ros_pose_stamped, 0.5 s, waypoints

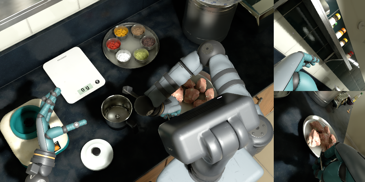R 346 -149 889, -16 -3 -99, 17 -99 0, 0, tips 15 42 124, 24 52 125, 6 53 124, -10 41 60, -21 40 54. L 424 161 1180, 8 -99 14, -97 -11 -23, 96, tips 15 12 123, 21 -106 124, 4 -106 125, -13 -107 122, -28 -104 102. Camera -75 298 2132, 39 -29 -87, -58 -81 1
right_pose: {position: {x: 0.3456, y: -0.1487, z: 0.8886}, orientation: {x: 0.993, y: 0.084, z: -0.080, w: 0.006}}
right_gripper: {position: 0.0000}
right_thumb: {thumb_x: 0.0148, thumb_y: 0.0423, thumb_z: 0.1238}
right_index: {index_x: 0.0239, index_y: 0.0515, index_z: 0.1251}
right_middle: {middle_x: 0.0057, middle_y: 0.0525, middle_z: 0.1243}
right_ring: {ring_x: -0.0099, ring_y: 0.0412, ring_z: 0.0601}
right_little: {little_x: -0.0211, little_y: 0.0400, little_z: 0.0544}
left_pose: {position: {x: 0.4239, y: 0.1611, z: 1.1800}, orientation: {x: 0.427, y: -0.499, z: 0.611, w: 0.443}}
left_gripper: {position: 0.0960}
left_thumb: {thumb_x: 0.0150, thumb_y: 0.0120, thumb_z: 0.1231}
left_index: {index_x: 0.0211, index_y: -0.1056, index_z: 0.1242}
left_middle: {middle_x: 0.0040, middle_y: -0.1062, middle_z: 0.1253}
left_ring: {ring_x: -0.0126, ring_y: -0.1069, ring_z: 0.1215}
left_little: {little_x: -0.0281, little_y: -0.1044, little_z: 0.1022}

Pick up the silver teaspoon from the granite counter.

right_pose: {position: {x: 0.3535, y: -0.1487, z: 0.8604}, orientation: {x: 0.993, y: 0.084, z: -0.078, w: 0.008}}
right_gripper: {position: 0.0005}
right_thumb: {thumb_x: 0.0150, thumb_y: 0.0427, thumb_z: 0.1236}
right_index: {index_x: 0.0237, index_y: 0.0511, index_z: 0.1248}
right_middle: {middle_x: 0.0062, middle_y: 0.0532, middle_z: 0.1246}
right_ring: {ring_x: -0.0100, ring_y: 0.0412, ring_z: 0.0612}
right_little: {little_x: -0.0209, little_y: 0.0399, little_z: 0.0551}
left_pose: {position: {x: 0.4241, y: 0.1612, z: 1.1799}, orientation: {x: 0.427, y: -0.499, z: 0.611, w: 0.442}}
